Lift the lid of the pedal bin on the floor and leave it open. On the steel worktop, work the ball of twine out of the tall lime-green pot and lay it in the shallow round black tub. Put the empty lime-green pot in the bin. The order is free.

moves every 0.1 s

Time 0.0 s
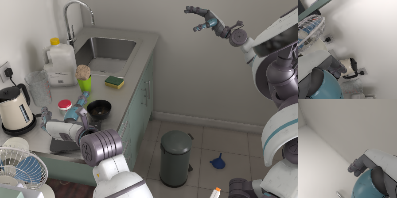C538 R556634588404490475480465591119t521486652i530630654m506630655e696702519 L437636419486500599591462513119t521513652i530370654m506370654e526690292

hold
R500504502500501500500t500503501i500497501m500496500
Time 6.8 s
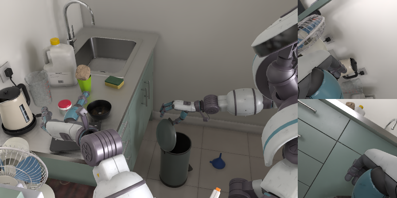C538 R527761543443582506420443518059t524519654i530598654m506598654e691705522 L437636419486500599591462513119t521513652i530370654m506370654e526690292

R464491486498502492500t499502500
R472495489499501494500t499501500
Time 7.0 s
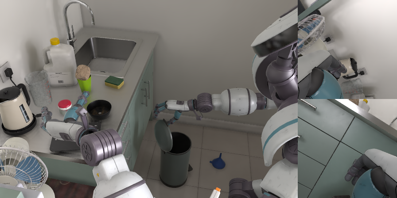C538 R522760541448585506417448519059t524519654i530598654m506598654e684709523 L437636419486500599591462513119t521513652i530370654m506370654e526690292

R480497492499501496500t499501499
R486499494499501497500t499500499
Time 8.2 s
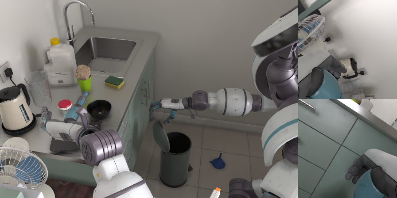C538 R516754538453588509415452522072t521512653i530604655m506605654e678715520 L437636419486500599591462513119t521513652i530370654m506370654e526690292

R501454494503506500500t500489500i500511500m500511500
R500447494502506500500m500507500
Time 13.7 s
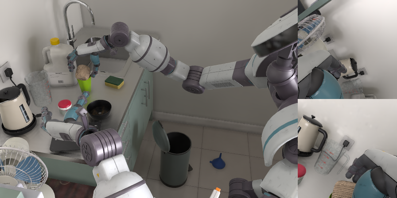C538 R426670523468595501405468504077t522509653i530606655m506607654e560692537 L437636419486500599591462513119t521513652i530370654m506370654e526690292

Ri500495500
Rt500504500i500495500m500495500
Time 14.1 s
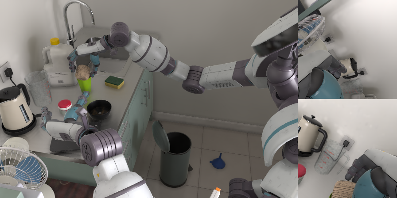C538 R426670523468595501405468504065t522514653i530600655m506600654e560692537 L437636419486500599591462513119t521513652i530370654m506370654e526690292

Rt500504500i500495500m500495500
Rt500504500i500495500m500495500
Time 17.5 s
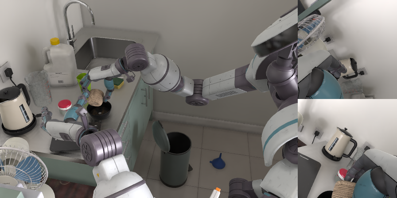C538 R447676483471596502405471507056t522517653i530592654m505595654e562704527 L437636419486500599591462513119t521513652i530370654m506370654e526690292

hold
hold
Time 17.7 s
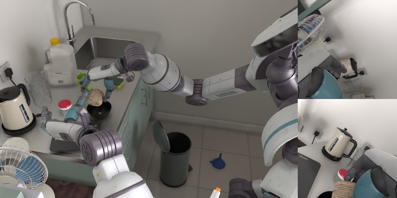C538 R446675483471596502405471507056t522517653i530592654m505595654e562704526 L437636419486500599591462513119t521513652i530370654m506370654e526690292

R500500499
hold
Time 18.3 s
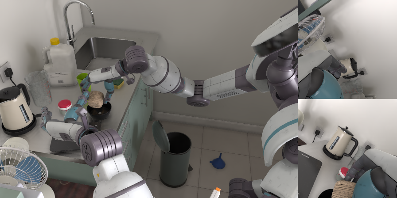C538 R447679482471596502405471507056t522517653i530592654m505595654e564705526 L437636419486500599591462513119t521513652i530370654m506370654e526690292

R500520500
R500518500
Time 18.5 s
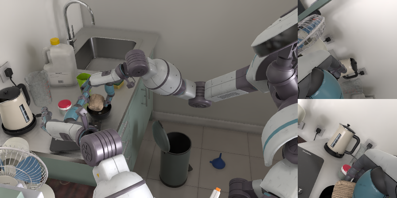C538 R447683482471596502405471506056t522517653i530592654m505595654e566707526 L437636419486500599591462513119t521513652i530370654m506370654e526690292

R500513500
R500510500
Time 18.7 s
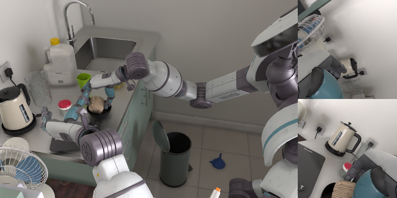C538 R447686482471596502405471506056t522517653i530592654m505595654e567709526 L437636419486500599591462513119t521513652i530370654m506370654e526690292

R500508500
R500504500
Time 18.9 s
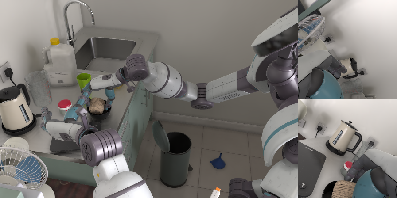C538 R447687482471596502405471506056t522517653i530592654m505595654e568709526 L437636419486500599591462513119t521513652i530370654m506370654e526690292

hold
R500500500
hold
Rt500510499i500495499m501496499
R500501500t500503500i500498500m500499500
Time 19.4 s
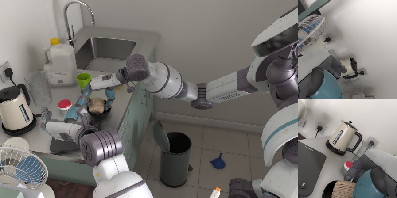C538 R447687482471596502405471506056t522517653i530592654m506595654e569710526 L437636419486500599591462513119t521513652i530370654m506370654e526690292

R500502500t500499500i500501500m500501500
R500502500
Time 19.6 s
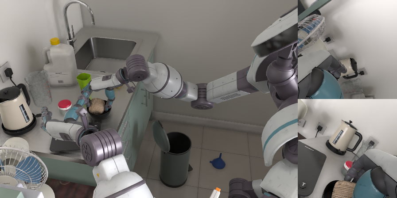C538 R447688482471596502405471506058t522516653i530593655m506596655e569710526 L437636419486500599591462513119t521513652i530370654m506370654e526690292

Rt500499500i500501500m500501500
Ri500501500m500501500
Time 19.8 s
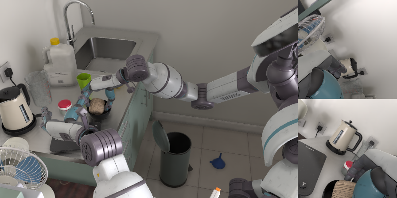C538 R447688482471596502405471506059t522516653i530594655m506597655e569710526 L437636419486500599591462513119t521513652i530370654m506370654e526690292

Rt500497500i500503500m500503500
R500501500t500494500i500510500m500507500
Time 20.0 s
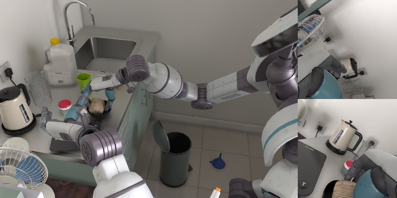C538 R447688482471596502405471506061t522515653i530595655m506597655e569710526 L437636419486500599591462513119t521513652i530370654m506370654e526690292

R500500500t500493500i500512500m500508500
R500494500t500496500i500509500
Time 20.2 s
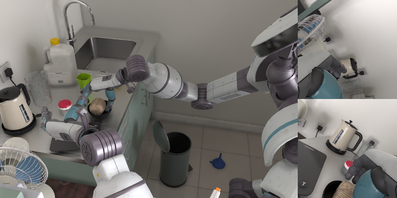C538 R447688482471596502405471506074t522510653i530604655m506604655e569710526 L437636419486500599591462513119t521513652i530370654m506370654e526690292

R500487500i500503500e493493504
R500480500t500501500
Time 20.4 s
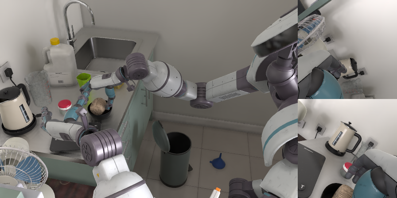C538 R447685482471596502405471506076t522509653i530606655m506605655e568709526 L437636419486500599591462513119t521513652i530370654m506370654e526690292

R500475500500501500500
R500469500500502500500
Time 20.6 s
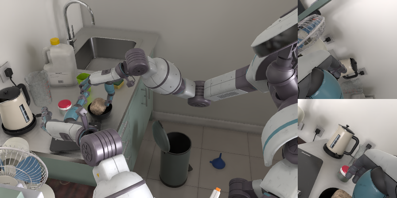C538 R447679482471596502405470507075t522510653i530606655m506605655e565707526 L437636419486500599591462513119t521513652i530370654m506370654e526690292

R500463500500503499500
R498458505499505499500
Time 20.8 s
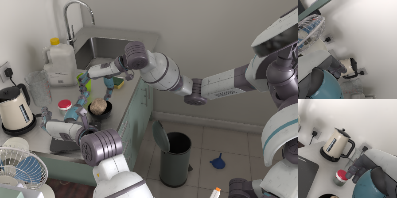C538 R447673482471596503405471509075t522510653i530606655m506605655e560703526 L437636419486500599591462513119t521513652i530370654m506370654e526690292

R494457512499507498500
R489469527500507498500
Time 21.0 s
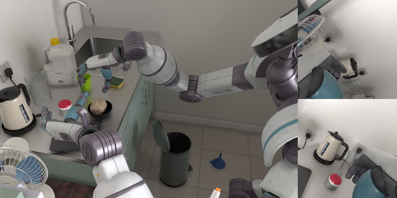C538 R445662486473596504405472515075t522510653i530606655m506605655e554698526 L437636419486500599591462513119t521513652i530370654m506370654e526690292

R484484539500507498500
R481496547500507499500
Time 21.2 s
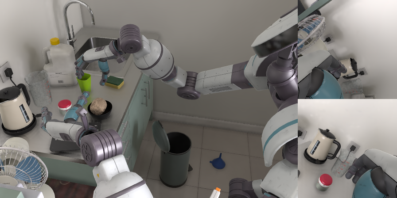C538 R442660495474597505406474520075t522510653i530606655m506605655e552694527 L437636419486500599591462513119t521513652i530370654m506370654e526690292

R480500548500507499500
R480503547500508499500e501488512
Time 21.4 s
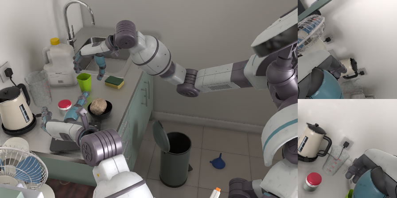C538 R437660505476597506406475525075t522510653i530606655m506605655e552692529 L437636419486500599591462513119t521513652i530370654m506370654e526690292

R481503546500509499500
R483505540500508499500
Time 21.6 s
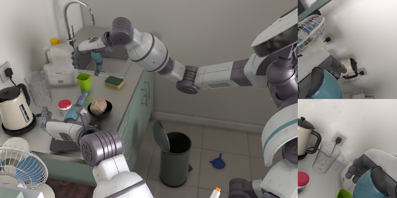C538 R433661515477597507408476531075t522510653i530606655m506605655e552689532 L437636419486500599591462513119t521513652i530370654m506370654e526690292

R486509531500507499500
R491511517500505499500
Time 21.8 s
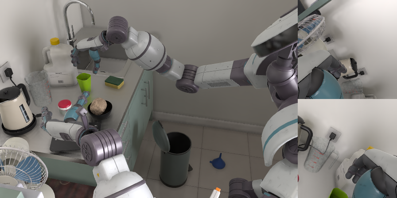C538 R431663521479597508409478535075t522510653i530606655m506605655e551688532 L437636419486500599591462513119t521513652i530370654m506370654e526690292

R495511507501504500500
R498508501
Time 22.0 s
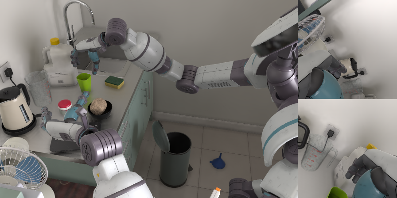C538 R430665522479597508410478537075t522510653i530606655m506605655e551688532 L437636419486500599591462513119t521513652i530370654m506370654e526690292

hold
R500500500500500500500
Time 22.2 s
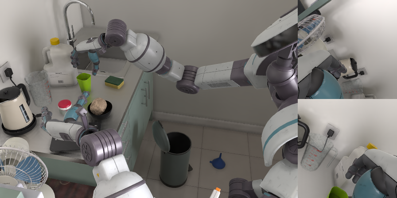C538 R430665522479597509410477537075t522510653i530606655m506605655e552689532 L437636419486500599591462513119t521513652i530370654m506370654e526690292

hold
R500501500t500499500i500501500m500501500
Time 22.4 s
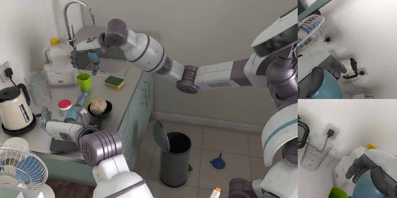C538 R430665522479597509410477537075t522510653i530606655m506605655e552689532 L437636419486500599591462513119t521513652i530370654m506370654e526690292

R499507500
R497514501
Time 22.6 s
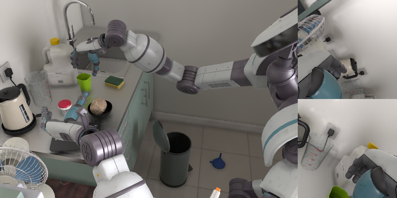C538 R430667522479597509410477537076t522510653i530606655m506606655e552689532 L437636419486500599591462513119t521513652i530370654m506370654e526690292

R495522502m500501500
R495525502
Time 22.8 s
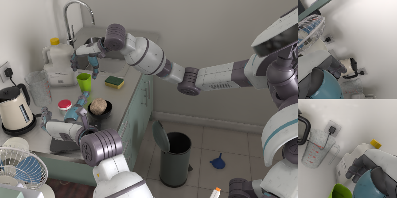C538 R429670522479597509410477537076t522510653i530606655m506606655e553691532 L437636419486500599591462513119t521513652i530370654m506370654e526690292

R495525502
R495523502
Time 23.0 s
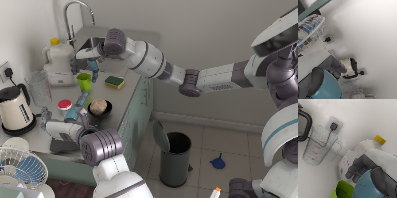C538 R428677522479597509410478537077t522510653i530606655m506607654e555693531 L437636419486500599591462513119t521513652i530370654m506370654e526690292

R496520502
R497515501
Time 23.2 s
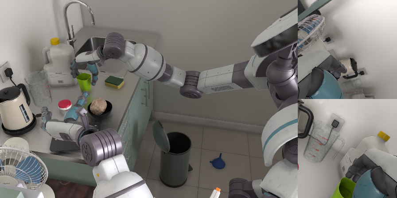C538 R427681523479597509410478537077t522510653i530606655m506607654e556695530 L437636419486500599591462513119t521513652i530370654m506370654e526690292

R498509501
hold
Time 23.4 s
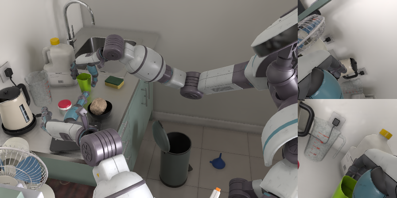C538 R426683523479597509410477537077t522510653i530606655m506607654e556696530 L437636419486500599591462513119t521513652i530370654m506370654e526690292

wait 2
Rt500504500i500497500m500496500
Rt500505500i500495500m500495500
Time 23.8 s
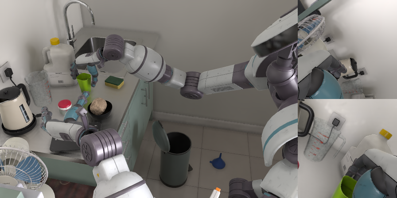C538 R426682523479597509410477537076t522510653i530606655m506606655e556696530 L437636419486500599591462513119t521513652i530370654m506370654e526690292

Rm500495500
Rt500504500i500495500m500495500
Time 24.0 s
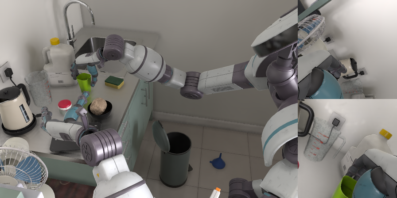C538 R426682523479597509410477537068t522514653i530602655m506602655e556696530 L437636419486500599591462513119t521513652i530370654m506370654e526690292

Rt500504500i500495500m500495500
Rt500504500i500495500m500495500
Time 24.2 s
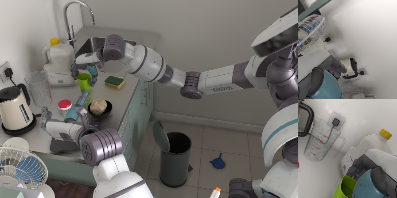C538 R426682523479597509410477537063t522516653i530599655m506599655e556696530 L437636419486500599591462513119t521513652i530370654m506370654e526690292

Rt500504500i500495500m500495500
Rt500504500i500495500m500495500
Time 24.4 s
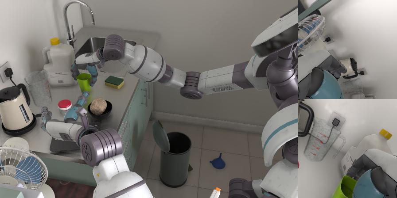C538 R426682523479597509410477537058t522518653i530597655m506596655e556696530 L437636419486500599591462513119t521513652i530370654m506370654e526690292

Rt500504500i500495500m500495500
Rt499504500i500495500m500495500
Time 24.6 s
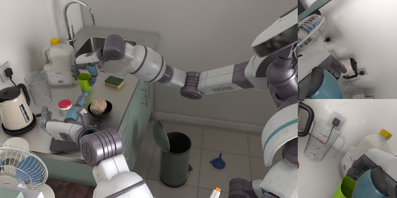C538 R426682523479597509410477537054t522519653i530594655m506593655e556696530 L437636419486500599591462513119t521513652i530370654m506370654e526690292

Rt500499500i500499500m500499500
Rt500503500i500498500
Rt500508499i500496499m500499499
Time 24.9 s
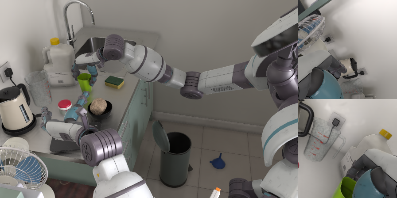C538 R426682523479597509410477537053t522519653i530593655m506593655e556696530 L437636419486500599591462513119t521513652i530370654m506370654e526690292

Rt501511499i500494499m500497499
R501497500
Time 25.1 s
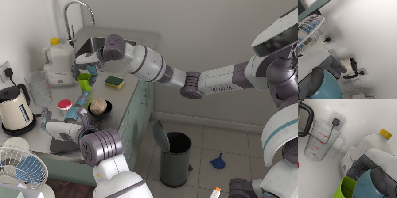C538 R426682523479597509410477537051t522520653i530592655m506592654e556696530 L437636419486500599591462513119t521513652i530370654m506370654e526690292

R503490500t501510499i500493499m500496499
R507480500
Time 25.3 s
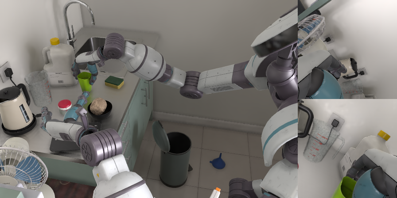C538 R427680523479597509410477537051t522520653i530592655m505592654e556696530 L437636419486500599591462513119t521513652i530370654m506370654e526690292

R511472501
R517467503500501500500e499488511
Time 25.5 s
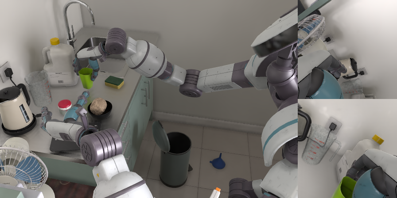C538 R430673523479597509410477537051t522520653i530592654m505592654e555694531 L437636419486500599591462513119t521513652i530370654m506370654e526690292

R524467506500501501500
R534470510
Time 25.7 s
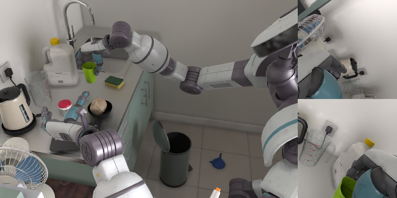C538 R436666525478597509411476538051t522520653i530592654m505592654e556692534 L437636419486500599591462513119t521513652i530370654m506370654e526690292

R544477514501501502500
R553485518501501503500
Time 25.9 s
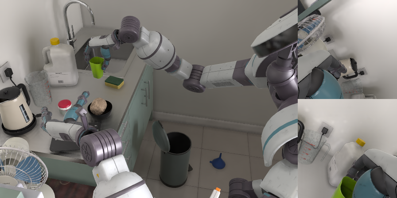C538 R445662528476596510412474538051t522520653i530592654m505592654e561692538 L437636419486500599591462513119t521513652i530370654m506370654e526690292

R558494521501501503500
R561501522501501503500
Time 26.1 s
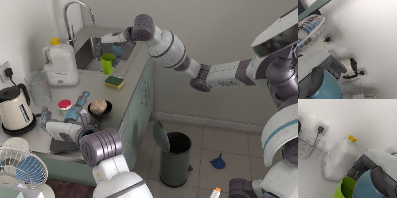C538 R457661532473596511413471539051t522520653i530592654m505592654e571694543 L437636419486500599591462513119t521513652i530370654m506370654e526690292

R561507522501501502500
R561512521501501501500
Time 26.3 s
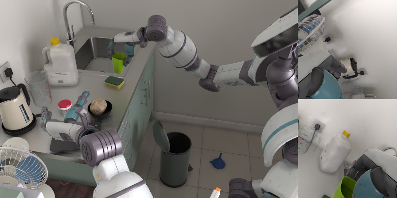C538 R470662537471595512413468539051t522520653i530592654m505592654e583697548 L437636419486500599591462513119t521513652i530370654m506370654e526690292

R560517521501501501500
R558521521500501500500
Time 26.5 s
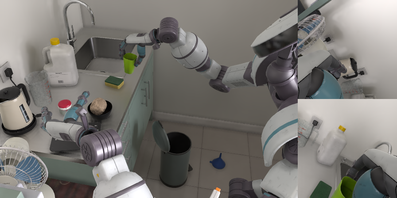C538 R482666541470594513414467539051t522520653i530592654m505592654e598700551 L437636419486500599591462513119t521513652i530370654m506370654e526690292

R555523520500501499500e558523492
R553526518500502498500e552530480
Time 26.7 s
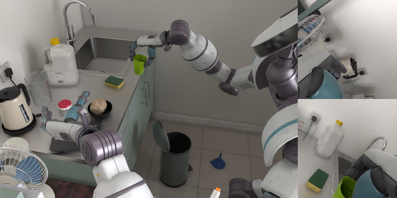C538 R494670545470594513414467540051t522520653i530592654m505592654e611705550 L437636419486500599591462513119t521513652i530370654m506370654e526690292

R551532516e556528477
R550536515e562523477 L500500500
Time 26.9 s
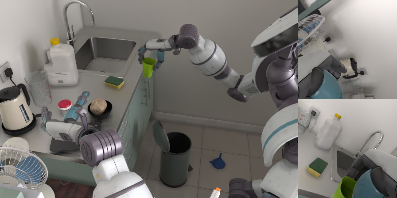C538 R502675547470595513415467540051t522520653i530592654m505592654e622711545 L437636419486500599591462513119t521513652i530370654m506370654e526690292

R549541513500501498500e564521472
R546546510499500497500e563519467
